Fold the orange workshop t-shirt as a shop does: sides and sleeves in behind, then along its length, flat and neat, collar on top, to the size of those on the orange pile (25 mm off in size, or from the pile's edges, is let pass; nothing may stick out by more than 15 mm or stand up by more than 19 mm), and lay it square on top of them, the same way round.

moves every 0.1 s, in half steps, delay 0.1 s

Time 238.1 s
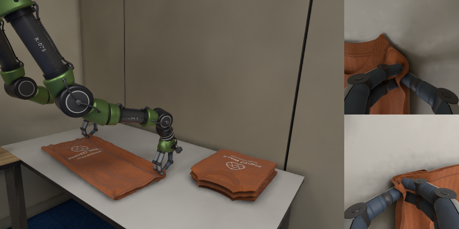C514 R494625489484597482435476428000t500493642i512508644m488509644e425541437 L379625594483597482566525571000t500506642i512493644m488493644e333546520

hold
hold
R500496500t500518489i500486493m500485492 L500496500t500482489i500515493m500514493
R502494501t500500498i500502499m500501499 L502496501t500500498i500498499m500498499
R504494502t500479503i500521502m500520502 L503494504t500523503i500479502m500479502
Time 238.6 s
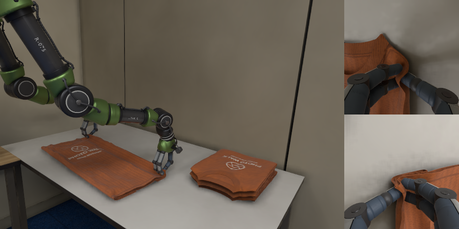C514 R494625489484597482435476428000t500493642i512508644m488509644e425541438 L379625594484597483566524571000t500506642i512493644m488493644e332546519

R503494504501500498500t500471504i500528503m500527503 L504494504503500499500t500531504i500472503m500472503
R503494504t500469504i500527503m500527503 L504492504t500532503i500472502m500473502
R503492504503500499500t500484501i500515501m500514501 Lt500516501i500485501m500485501
R503492504503500499500t500495500i500505500 L503492504t500505500m500494500
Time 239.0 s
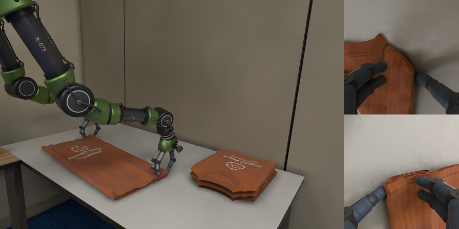C514 R495625490484597482435476428052t500465646i512534647m488534647e425541438 L380625595484597483566523571052t500536645i512467647m488467646e333546520

R503494504 L503494504501500498500i500499500m500499500
R504496502 Lt500499500
hold
hold
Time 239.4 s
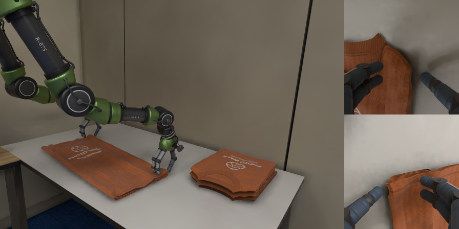C514 R496624490484597483435477428056t500463645i512536647m488536647e425541438 L381624595485597484566522572057t500537645i512464647m488464646e333546520

R498498499
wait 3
R496490498t500497500i500503500m500503500 L499490497500504500500t500503500i500497500m500497500
R496480496501498498500 L500480496501508498500
R494462495502496496500 L501462494504518497500
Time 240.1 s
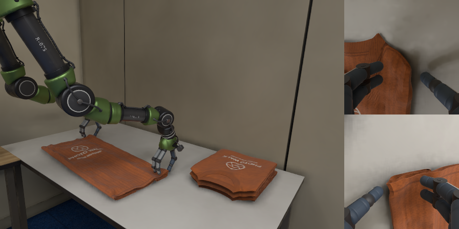C514 R495624491484597483435477428056t500463645i512536647m488536647e425541438 L381624595485597484566522571057t500538645i512464647m488464646e333546520

R490448493504494496500 L502448492504528496500
R486436493504492496500 L505436489504536496500
R482432491504490496500 L506432487503542495500
R481444493504488496500 L508444488502546496500
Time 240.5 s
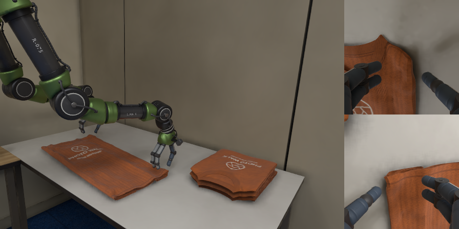C514 R494616490487598485436480426061t500460645i512539647m488538647e421543435 L381616594485598488576520562062t500540645i512462647m488461646e331547517

R479460492504488497500 L509460487502548496500
R479474492504486497500 L509476487501550498500
R478482491505486498500 L509482487498550499500
R476486490505486498500 L509486487498548499500
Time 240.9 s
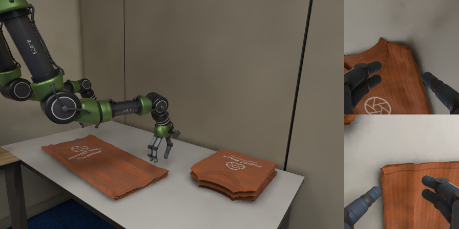C514 R491609489491599486441483421061t500460645i512539647m488539647e416545431 L383609593484599494590517539062t500540645i512461647m488461646e330547516

R474490489504486497500 L509488487500548500500
R473490491504484497500 L510490485500548500500
R471492490503484499500 L512490486500548500500
R470490492503484499500 L512490486500548500500
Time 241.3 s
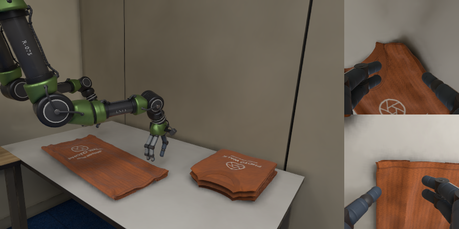C514 R487607487493599488448486416061t500460645i512539647m488539647e412547428 L385607591483598498598517513062t500540645i512461647m488461646e331547516

R470492489503484499500 L512492486499548502500
R469492491503482499500 L512492486499550502500
R467494490503482499500 L512494486500550500500
R467494490503482499500 L510494485500548500500
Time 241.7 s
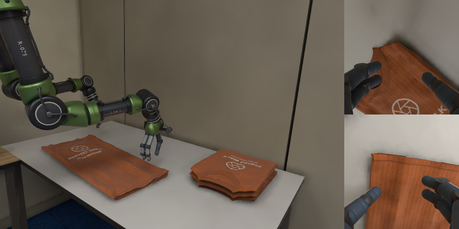C514 R483605486495599489456488411061t500460645i512539647m488539647e408548425 L387606588482598503597518485062t500540645i512461647m488461646e332547517

R467496490503482499500 L511494483500548500500
R467496490503482499500 L511494483499548502500
R468496493503482499500 L512496484499548502500
R466498492503484499500 L512496484500548500500
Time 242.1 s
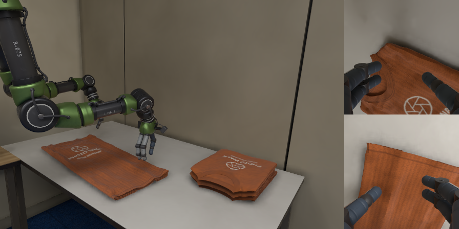C514 R477605485497599490466490407061t500460645i512539647m488539647e403549422 L389605586483598508589519458062t500540645i512461647m488461646e333546518

R468498493503484499500 L512498484500548500500
R466498492502484501500 L512498484500548500500
R468498493502484501500 L512498484500548500500
R468498493502486501500 L513498482502550501500
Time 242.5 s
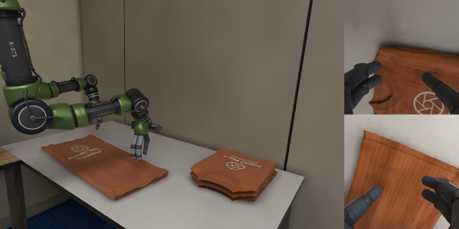C514 R472605484498600491475491404061t500460645i512539647m488539647e399550420 L391605584486598513574519435062t500540645i512461647m488461646e334546518

R468500493503486499500 L513498482503548504500
R469498496503486499500 L513500482504548504500
R467500495503486499500 L513500482506548505500
R469498496502486501500 L512500479507548504500
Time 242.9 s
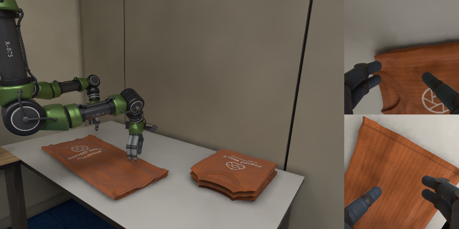C514 R467605483499600492483492402061t500460645i512539647m488539647e396550417 L393604581489598518552521417062t500540645i512461647m488461646e336546518

R466498497502486501500 L512500481509548504500
R466500497502486501500 L514502480510548503500
R465500498502486501500 L514502480512546504500
R465498498503488499500 L514502480513546502500
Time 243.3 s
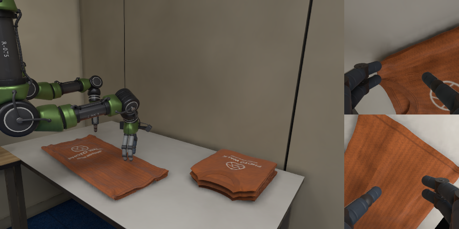C514 R461604483500600493491493401061t500460645i512539647m488539647e393550415 L396605578493596525527526407062t500540645i512461647m488461646e337546517

R465498498502488501500 L513502482513546502500
R465498498502488501500 L514502480513546500500
R465500498502486501500 L514502480513546500500
R465500498502486501500 L516502481514548498500
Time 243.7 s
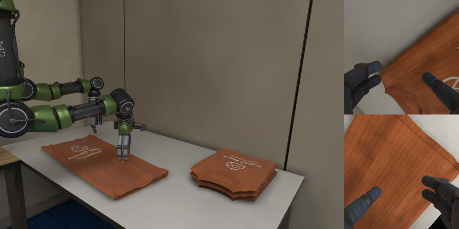C514 R456604483500600494499494400061t500460645i512539647m488539647e390550412 L399605576500594533501533406062t500540645i512461647m488461646e336547514

R464500500503486499500 L516502481513548497500
R463498502503486499500 L517504479513548497500
R462500501502486501500 L517504479511546496500
R462500501500486500500 L517502479511546496500
